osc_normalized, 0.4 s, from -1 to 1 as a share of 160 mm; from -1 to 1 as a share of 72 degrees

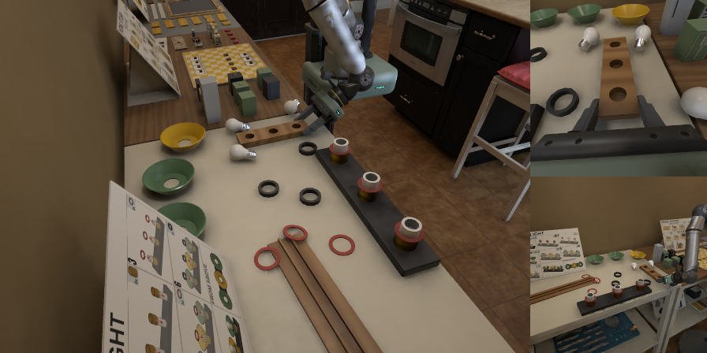R 347 -291 838, 0 -83 -56, -100 0 0, 60. Base. Camera 1191 -658 1424, -73 21 -65, 30 95 -3

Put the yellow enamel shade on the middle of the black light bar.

[0.001, -0.001, 0.001, 0.000, 0.000, 0.000, -0.34, 0.000, 0.000, 0.000]
